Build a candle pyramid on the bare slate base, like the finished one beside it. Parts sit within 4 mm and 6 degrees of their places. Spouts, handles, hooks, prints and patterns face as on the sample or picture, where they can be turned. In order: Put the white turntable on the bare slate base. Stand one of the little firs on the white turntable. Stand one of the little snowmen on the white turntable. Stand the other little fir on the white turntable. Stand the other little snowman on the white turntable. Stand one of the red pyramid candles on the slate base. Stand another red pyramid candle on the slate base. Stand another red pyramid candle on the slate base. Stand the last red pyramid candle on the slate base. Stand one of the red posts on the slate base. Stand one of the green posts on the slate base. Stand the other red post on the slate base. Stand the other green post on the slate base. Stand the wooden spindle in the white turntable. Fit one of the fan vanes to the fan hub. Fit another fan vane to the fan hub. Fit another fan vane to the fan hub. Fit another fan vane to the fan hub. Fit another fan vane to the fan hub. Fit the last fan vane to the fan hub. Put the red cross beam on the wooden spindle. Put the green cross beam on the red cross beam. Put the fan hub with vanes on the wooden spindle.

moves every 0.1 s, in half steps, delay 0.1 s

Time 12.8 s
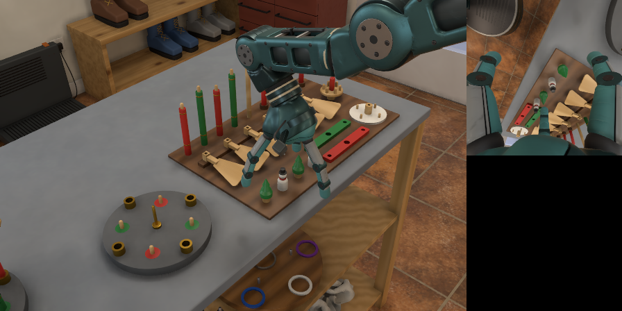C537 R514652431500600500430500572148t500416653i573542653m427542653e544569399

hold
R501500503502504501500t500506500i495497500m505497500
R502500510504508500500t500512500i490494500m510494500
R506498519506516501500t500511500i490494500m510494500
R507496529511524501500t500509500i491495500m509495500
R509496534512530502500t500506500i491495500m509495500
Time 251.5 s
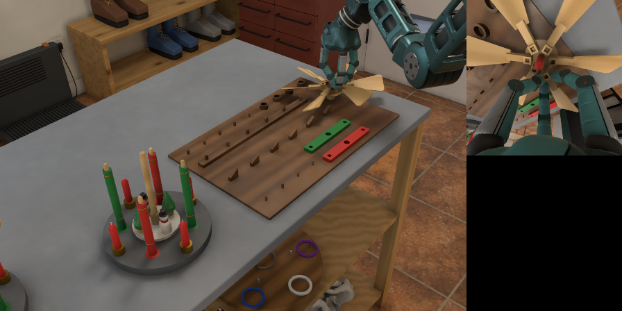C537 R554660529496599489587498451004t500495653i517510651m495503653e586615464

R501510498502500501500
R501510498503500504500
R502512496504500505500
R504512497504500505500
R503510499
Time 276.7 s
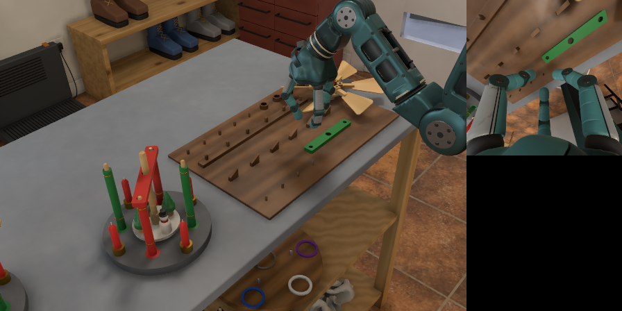C537 R530649475500600500593500463033t500475653i522512653m478512653e585627429

R552522539500536500500
R550522538500536500500
R546522533501532498500
R534520525501524498500
R523516517503516499500
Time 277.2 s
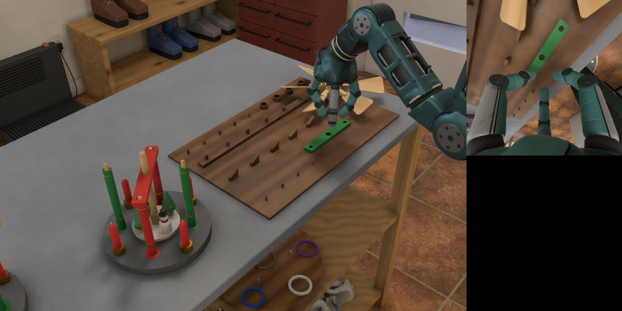C537 R545656486500600499575500433033t500475653i522512653m478512653e591628426

R511508508
hold
R500500500500500500500
hold
R498502499
R498510499e500510500
R500526500e500526500
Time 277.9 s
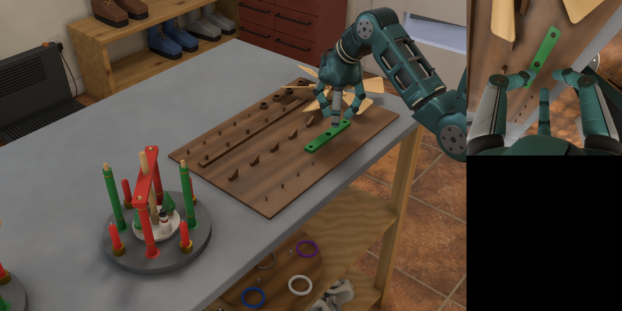C537 R547658487500600500571500430033t500475653i522512653m478512653e592628425

R500540500e500538500
R500544500e500542500
R500540500e499542502
R500528500e499532502
hold
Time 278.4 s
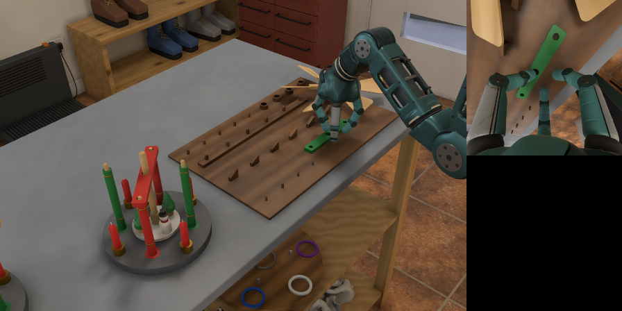C537 R547669487500600500571500430033t500475653i522512653m478512653e592638424

hold
hold
hold
Rt500494500i497498500m503498500
Rt500492500i496498501m504498501
Rt500492500
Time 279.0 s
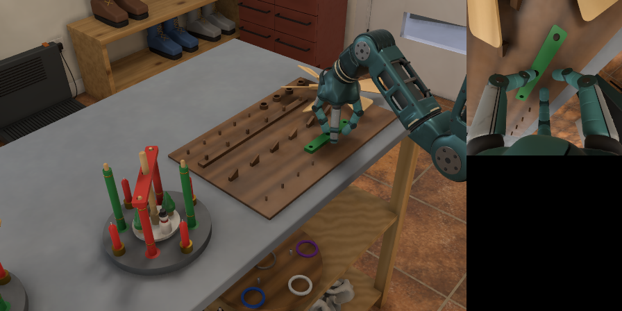C537 R547669487500600500571500430034t500474653i521512653m478512653e592639425

Rt500491500i496498501m504498501
Rt500491500i496498500m504498500
Rt500491500i496498501m504498501
Rt500492499i496498500m504498500
Rt500495500i496498500m504497500
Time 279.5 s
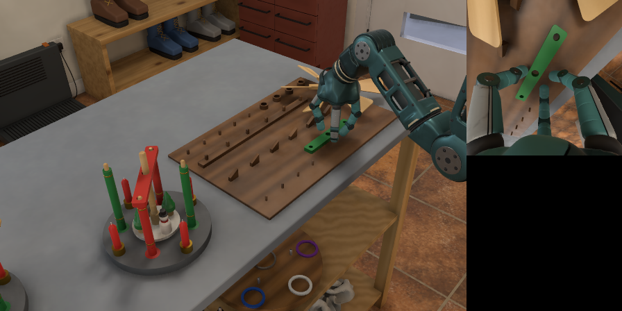C537 R547669487500600500571500430035t500460653i516509654m484509654e592639424

Ri495497499m506497499
Ri494497498m506497498
hold
Ri497498499
R500502500t500503500i497498500m503498500
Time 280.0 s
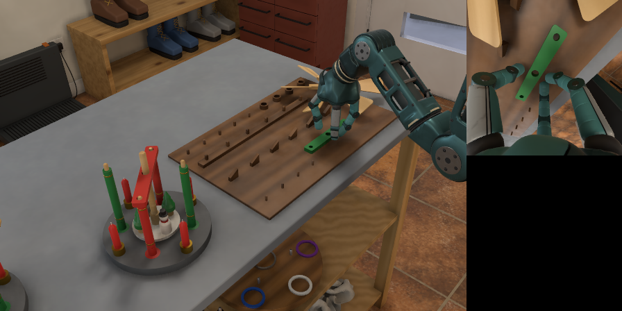C537 R547669487500600500571500430027t500454653i509505653m491505653e592639424

R500508500t500505500i496498500m504498500
R500514500t500505500i496498500m504498500
R498514499t500505499
R498512499t500505500
R496508503t500505500
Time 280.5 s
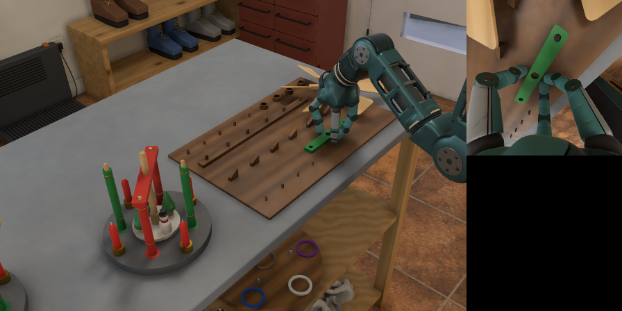C537 R547671487500600500571500430021t500459653i507504654m493504654e592639424

Rt500504501
Rt500505500
Rt500506500
Rt500503499i495497497m505497497
Rt500508497i488493492m512493492
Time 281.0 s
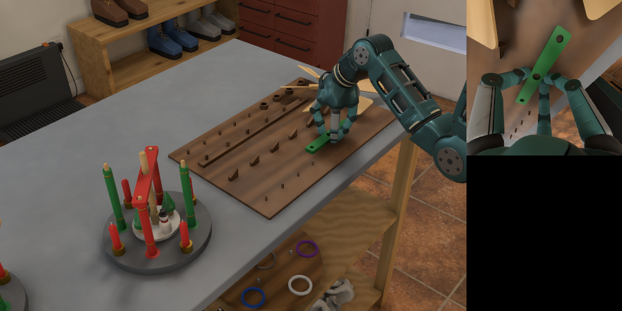C537 R547671487500600500571500430017t500465653i507504654m493504654e592639424

Rt500513495i481489487m519489487
R496506503t500515495i480488486m520488486
hold
R497502501
R494490499502498501500
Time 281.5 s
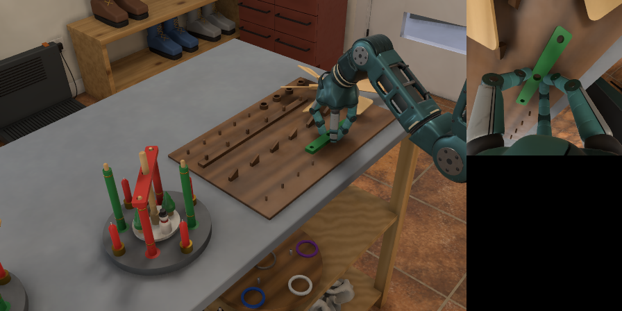C537 R546672488500600500571500430014t500468652i506503653m494503653e592639424

R488474493503494504500
R472460481508488506500
R457456466512480511500
R447458459516474513500
R444460457516470513500
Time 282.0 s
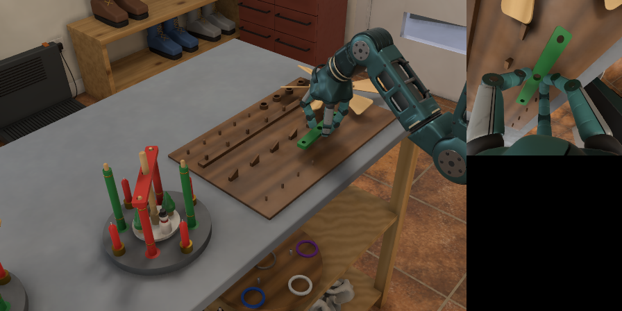C537 R540664484495600506577507437014t500468652i506503653m494503653e592639423

R441462458513468514500
R440464459511468513500
R443466459511468510500
R443466459509466509500
R442466460509466509500
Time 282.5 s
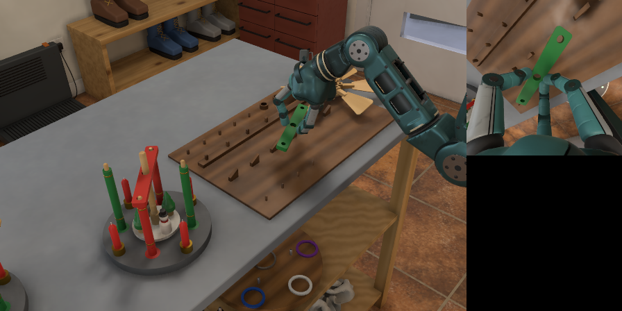C537 R523653472480597516591524466014t500468652i506503653m494503653e592639422

R444468461508466506500
R446470460506466505500
R445470462507464504500
R445470462508464502500
R447470463506466501500
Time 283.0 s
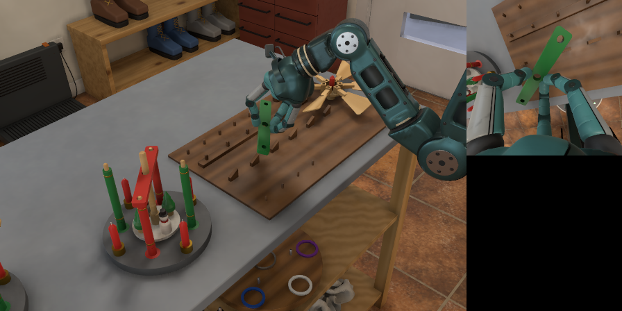C537 R507645461471594515595530499014t500468652i506503653m494503653e585639426

R449470464504466500500
R448472466505464498500
R448472466506464497500
R450472467506466497500
R452474466506466497500
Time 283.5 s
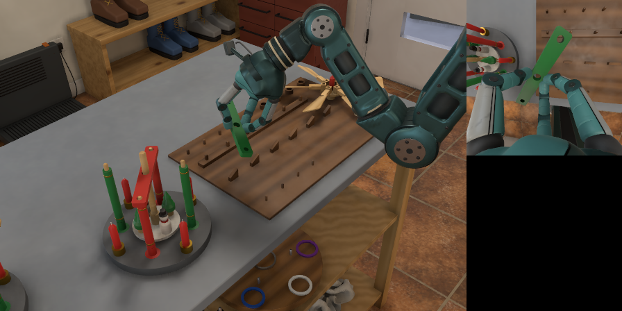C537 R494638452468594511592527529014t500468652i506503653m494503653e571635431

R452476466505466494500
R453476469505466494500
R453476469505464494500
R455476470504464493500
R455478470505466491500
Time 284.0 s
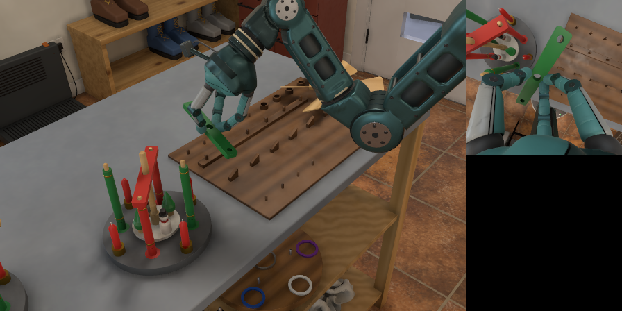C537 R481631443471595507579520558014t500468652i506503653m494503653e555628434

R457480470505466491500
R457480470505466491500
R459480471506466489500
R458480473506466489500
R459482474503466490500
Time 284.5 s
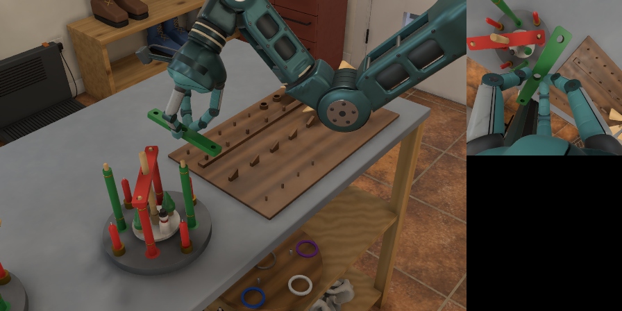C537 R469625435479598503555509583014t500468652i506503653m494503653e539616435

R459484474503466490500
R460486472504466488500
R462486473502466488500
R462488473502466488500
R463490476502466488500
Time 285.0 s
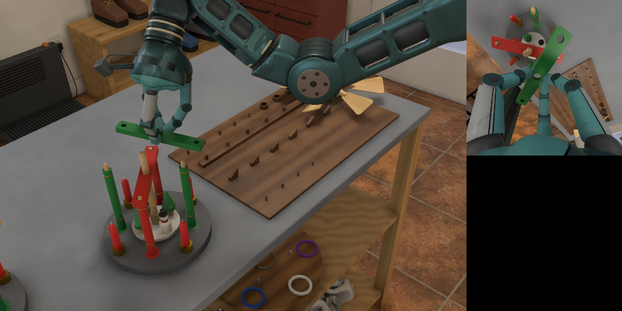C537 R459622428488599501529503596014t500468652i506503653m494503653e525601433

R465496477502468488500
R468502479501470489500
R479510484499478493500
R487514491498486495500
R495514497
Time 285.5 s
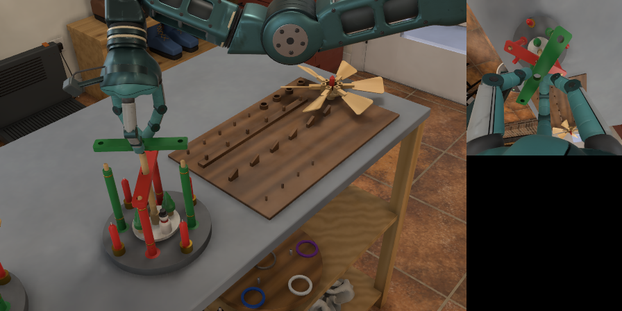C537 R450621422499600500502500600014t500468652i506503653m494503653e515581431

R500508500
hold
R500502500
hold
hold
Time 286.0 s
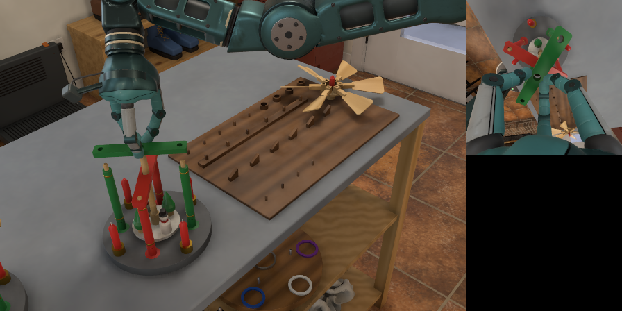C537 R450624422500600500499500600014t500468652i506503653m494503653e514578430

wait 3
R502500501
R504498500502502501500
R504500500
R503502499
R500506500501502498500
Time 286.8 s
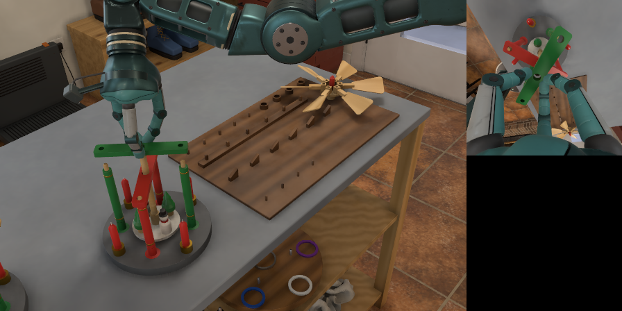C537 R450624422499600501500499600014t500468652i506503653m494503653e514580430

R500508500
R500510500500500500500
R500512500
R500512500
R501510498
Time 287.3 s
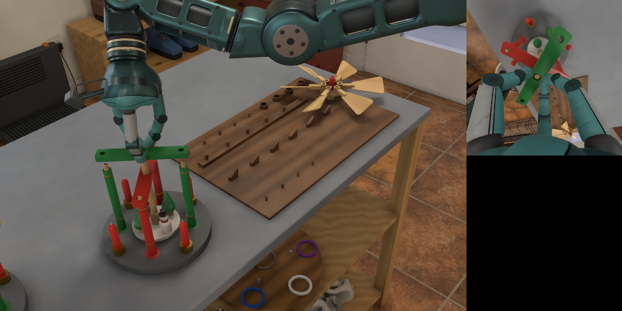C537 R450626422500600501501499600014t500468652i506503653m494503653e515581430

R501510498
R500510500
R500512500
R500512500
R500512500
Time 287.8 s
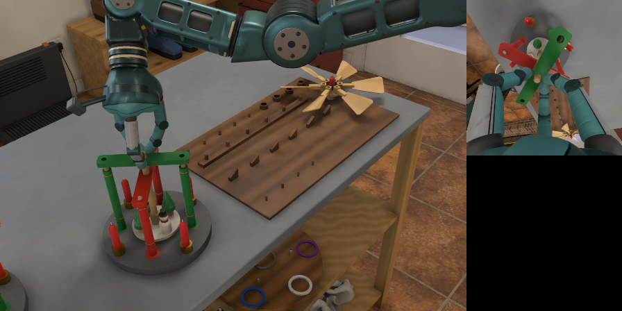C537 R450629422500600501501499600014t500468652i506503653m494503653e515582430

R502512501
R502510501
hold
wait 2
Rt500491500i502501500m497502500
R500500500500498500500i504502500m496502500
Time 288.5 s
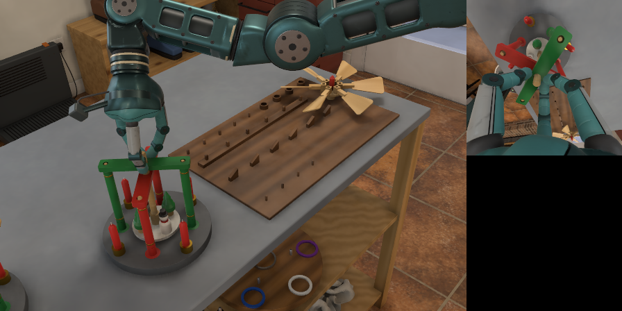C537 R450632422500600501501499600014t500468652i506503653m494503653e515583430

Rt500491500m496502500
R500500500t500493500i504502500m496502500
Rt500498500i504502500m496502500
Ri504502500m496502500
Ri504502500m496502500
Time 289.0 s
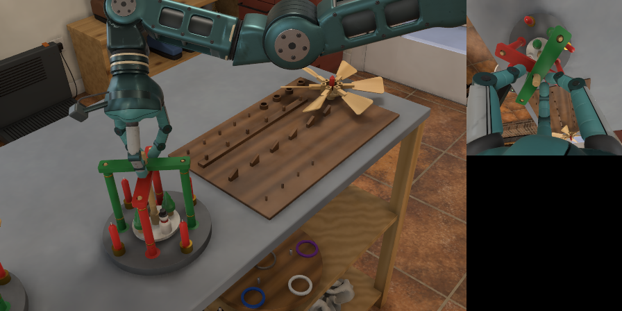C537 R450632422500600501500499600029t500456652i510506653m489506653e515582430

Ri504502500m496502500
Ri504502500m496502500
Ri504502500m496502500
Ri504502500m496502500
hold
